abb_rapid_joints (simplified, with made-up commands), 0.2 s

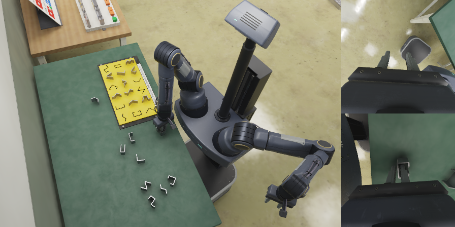R joints -31 36 -23 143 -43 10 -36, 261 -155 26, 0 0 -100, 100 2 0, 13. L joints 130 67 130 115 -70 111 23, 152 501 197, 0 0 -100, 48 -88 0, 45. Torso joints 578. Base. Camera 789 483 1457, -36 -41 -84, -80 60 6
T_ROB_R: MoveAbsJ [-31.1,36.4,-22.6,143.1,-43.0,9.7,-36.2], v10, fine, tool0;
T_ROB_R: g_MoveTo 13.0;
T_ROB_L: MoveAbsJ [129.6,66.8,130.3,115.2,-70.4,111.3,23.2], v10, fine, tool0;
T_ROB_L: g_MoveTo 45.5;
Set_torso [578.5];
Set_base [0.0,0.0,0.0];

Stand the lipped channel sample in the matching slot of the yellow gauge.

T_ROB_R: g_MoveTo 0.3;
Set_base [0.0,0.2,0.0];
